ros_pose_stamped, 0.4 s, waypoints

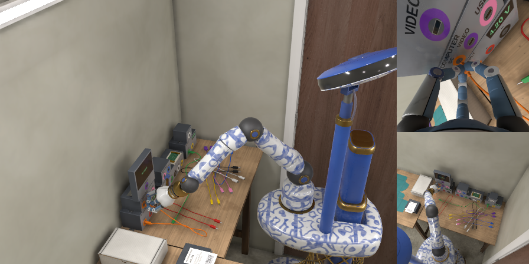R 685 202 970, 77 -8 -63, -62 8 -78, 2, tips 0 -4 144, 11 5 145, -10 5 146. Base. Camera 140 1453 2189, 20 -82 -54, -98 -21 -4
pose: {position: {x: 0.6851, y: 0.2017, z: 0.9697}, orientation: {x: -0.598, y: 0.676, z: -0.318, w: 0.291}}
gripper: {position: 0.0016}
thumb: {thumb_x: 0.0000, thumb_y: -0.0035, thumb_z: 0.1437}
index: {index_x: 0.0105, index_y: 0.0050, index_z: 0.1455}
middle: {middle_x: -0.0100, middle_y: 0.0050, middle_z: 0.1456}
base: {forward: 0.0000, left: 0.0000, turn_left: 0.000}

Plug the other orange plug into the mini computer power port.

pose: {position: {x: 0.6871, y: 0.2011, z: 0.9682}, orientation: {x: -0.597, y: 0.676, z: -0.319, w: 0.291}}
gripper: {position: 0.0066}
thumb: {thumb_x: 0.0000, thumb_y: -0.0019, thumb_z: 0.1433}
index: {index_x: -0.0155, index_y: -0.0014, index_z: 0.1288}
middle: {middle_x: 0.0158, middle_y: -0.0012, middle_z: 0.1296}
